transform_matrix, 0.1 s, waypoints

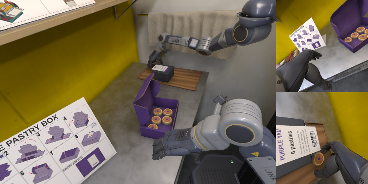R 482 -634 43, -21 -23 -95, 95 19 -26, 68, tips 15 6 124, 24 89 125, 7 89 125, -10 40 66, -21 39 60. L 416 216 194, 0 0 -100, -95 32 0, 96, tips 15 12 123, 21 -106 124, 4 -106 125, -13 -107 122, -28 -104 102. Base. Camera 459 470 640, 15 -78 -61, -99 -9 -12
right matrix: -0.242 0.947 -0.212 0.482 0.955 0.193 -0.226 -0.634 -0.173 -0.258 -0.951 0.043; gripper: 0.068; thumb: 0.015 0.006 0.124; index: 0.024 0.089 0.125; middle: 0.007 0.089 0.125; ring: -0.010 0.040 0.066; little: -0.021 0.039 0.060
left matrix: -0.315 -0.949 -0.001 0.416 -0.949 0.315 0.003 0.216 -0.003 0.002 -1.000 0.194; gripper: 0.096; thumb: 0.015 0.012 0.123; index: 0.021 -0.106 0.124; middle: 0.004 -0.106 0.125; ring: -0.013 -0.107 0.122; little: -0.028 -0.104 0.102
base: 0.000 0.000 0.000

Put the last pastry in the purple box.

right matrix: 0.027 0.997 -0.066 0.483 0.984 -0.038 -0.172 -0.633 -0.174 -0.060 -0.983 0.032; middle: 0.007 0.090 0.125
left matrix: -0.315 -0.949 -0.001 0.416 -0.949 0.315 0.003 0.217 -0.002 0.002 -1.000 0.194; index: 0.021 -0.105 0.124; middle: 0.004 -0.105 0.125; ring: -0.013 -0.107 0.121; little: -0.028 -0.104 0.103
